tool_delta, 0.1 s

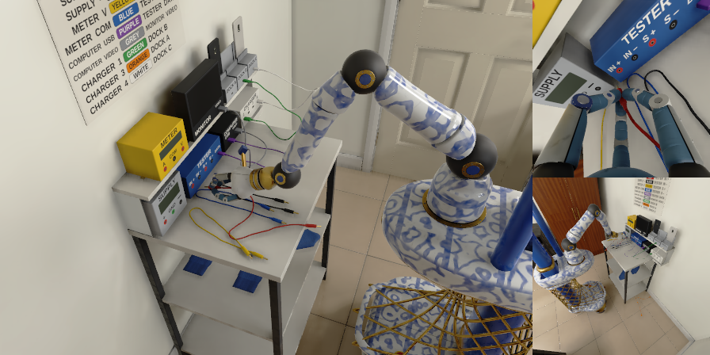R -187 864 917, -83 45 33, 52 84 14, 4, tips 0 -9 145, 9 5 145, -10 5 145. Base. Camera 1749, -3 67 74, 100 4 0

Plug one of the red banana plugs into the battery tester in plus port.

R508507528509503526496t500512493i482490487m518490489 B500500500
